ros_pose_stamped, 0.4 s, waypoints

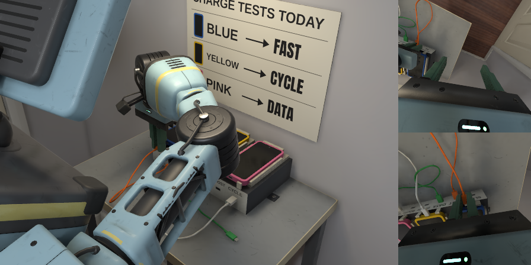R 534 86 934, 0 1 -100, 2 100 1, 11. L 460 275 1100, 0 0 -100, -16 99 0, 80. Base. Camera -10 -540 1476, 63 57 -52, 67 -74 0
right_pose: {position: {x: 0.5343, y: 0.0858, z: 0.9338}, orientation: {x: 0.010, y: 1.000, z: 0.004, w: 0.001}}
right_gripper: {position: 0.0112}
left_pose: {position: {x: 0.4602, y: 0.2750, z: 1.1003}, orientation: {x: -0.080, y: 0.997, z: 0.001, w: 0.000}}
left_gripper: {position: 0.0800}
base: {forward: 0.0000, left: 0.0000, turn_left: 0.000}

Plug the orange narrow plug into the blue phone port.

right_pose: {position: {x: 0.5387, y: 0.0855, z: 0.9362}, orientation: {x: 0.010, y: 1.000, z: 0.004, w: 0.001}}
right_gripper: {position: 0.0001}
left_pose: {position: {x: 0.4602, y: 0.2751, z: 1.1003}, orientation: {x: -0.080, y: 0.997, z: 0.001, w: 0.000}}
